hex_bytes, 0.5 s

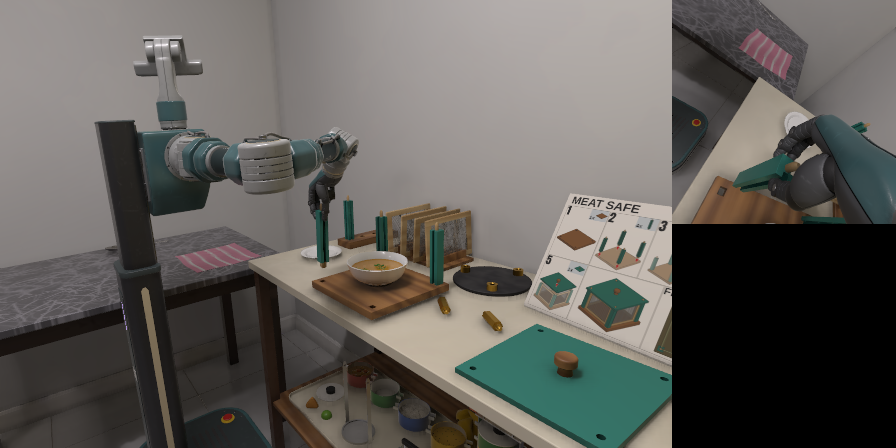R -54 261 1164, 1 100 0, -48 0 88, 20, tips 15 30 125, 24 65 125, 6 64 126, -10 42 56, -22 42 50. Base. Camera 476, -1 24 97, 100 5 0

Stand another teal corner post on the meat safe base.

8C576691C81580271CF2A800800800800800800800800800800800800800800800800800800
